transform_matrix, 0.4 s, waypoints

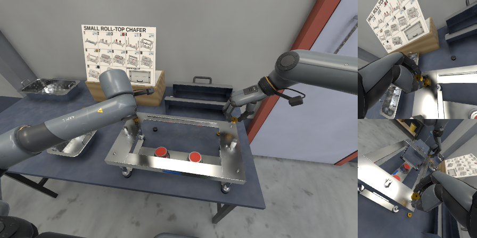R 526 -159 226, 1 1 -100, 4 100 1, 17, tips 17 31 123, 25 67 125, 6 63 124, -14 43 56. L 541 250 202, 0 1 -100, -89 -46 0, 17, tips 16 -31 123, 25 -65 124, 6 -65 124, -14 -43 56. Base. Camera 130 10 603, 70 8 -71, 12 -99 0
right matrix: -0.999 0.044 0.009 0.526 0.044 0.999 0.009 -0.159 -0.009 0.009 -1.000 0.226; gripper: 0.017; thumb: 0.017 0.031 0.123; index: 0.025 0.067 0.125; middle: 0.006 0.063 0.124; ring: -0.014 0.043 0.056
left matrix: 0.458 -0.889 0.001 0.541 -0.889 -0.458 0.008 0.250 -0.007 -0.005 -1.000 0.202; gripper: 0.017; thumb: 0.016 -0.031 0.123; index: 0.025 -0.065 0.124; middle: 0.006 -0.065 0.124; ring: -0.014 -0.043 0.056
base: 0.000 0.000 0.000

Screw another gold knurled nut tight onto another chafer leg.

right matrix: -0.999 0.044 0.008 0.527 0.044 0.999 0.009 -0.159 -0.008 0.009 -1.000 0.226; gripper: 0.003; thumb: 0.018 0.040 0.121; index: 0.025 0.059 0.123; middle: 0.006 0.061 0.123; ring: -0.013 0.043 0.056
left matrix: 0.457 -0.889 -0.002 0.544 -0.889 -0.457 0.007 0.250 -0.007 -0.002 -1.000 0.203; gripper: 0.003; thumb: 0.018 -0.043 0.120; index: 0.024 -0.058 0.122; middle: 0.006 -0.060 0.122; ring: -0.013 -0.043 0.056
